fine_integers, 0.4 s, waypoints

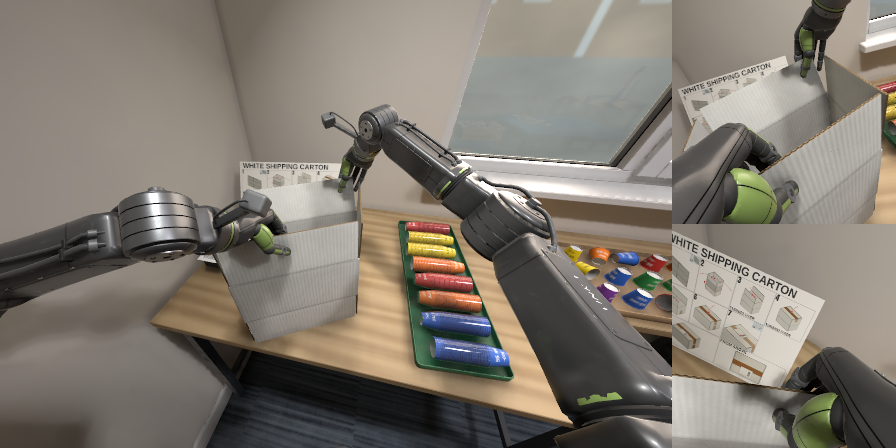R 676 -66 302, -10 33 -94, 98 -10 -14, 0, tips 14 45 121, 19 56 124, 5 59 125, -13 63 122, -28 56 109. L 433 68 305, 7 -41 -91, -99 7 -11, 0, tips 19 -46 121, 20 -58 125, 5 -55 123, -13 -51 121, -27 -56 109. Base. Head -5 38. Camera 109 -7 618, 79 -6 -61, -8 -100 0
67558,-6612,30221,-21116,-18583,-2053,0,1447,4472,12075,1928,5601,12408,463,5888,12487,-1274,6271,12231,-2836,5591,10939,43275,6777,30459,19353,-21187,5246,0,1903,-4573,12061,1965,-5838,12488,472,-5457,12336,-1264,-5111,12085,-2714,-5610,10933,0,0,0,-818,6595

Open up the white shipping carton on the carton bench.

66590,-2486,30144,-21029,-18793,-1935,0,2022,6959,10685,1967,3947,11676,483,4847,12004,-1196,5446,11905,-2741,5695,10946,43094,2050,30173,18732,-22228,6506,0,1735,-7076,10657,1955,-3641,11485,475,-5064,12209,-1264,-5104,12086,-2721,-5602,10934,14,29,-3,-979,6595
